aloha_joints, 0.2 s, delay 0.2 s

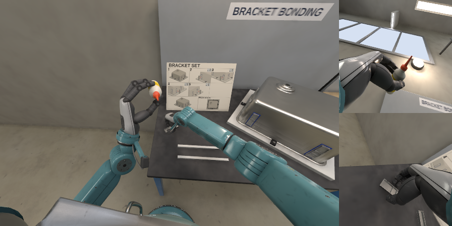R joints 57 -2 -70 55 36 -47 18, 548 79 796, -1 0 -100, 77 64 -1, 38, tips 15 21 124, 21 73 125, 4 74 126. L joints -6 16 -25 132 41 26 0, 403 105 1171, 76 -60 25, -12 -52 -85, 30, tips 16 -23 124, 21 -67 126, 4 -68 126. Torso joints 333. Base. Head 10 48. Camera 137 14 1387, 66 11 -74, 17 -99 0
[-0.099, 0.287, -0.435, 2.304, 0.713, 0.462, 0.004, 0.31, 0.016, -0.023, 0.124, 0.021, -0.067, 0.126, 0.004, -0.068, 0.126, 0.991, -0.030, -1.228, 0.961, 0.633, -0.815, 0.317, 0.39, 0.015, 0.021, 0.124, 0.021, 0.073, 0.125, 0.004, 0.074, 0.126, 0.333, 0.000, 0.000, 0.000, 0.173, 0.838]

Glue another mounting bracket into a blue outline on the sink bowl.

[-0.098, 0.287, -0.435, 2.302, 0.713, 0.463, 0.005, 0.16, 0.015, -0.032, 0.123, 0.021, -0.062, 0.124, 0.004, -0.065, 0.125, 1.016, -0.030, -1.290, 0.935, 0.670, -0.778, 0.343, 0.39, 0.015, 0.020, 0.125, 0.021, 0.072, 0.126, 0.004, 0.074, 0.125, 0.333, 0.000, 0.000, 0.000, 0.171, 0.838]
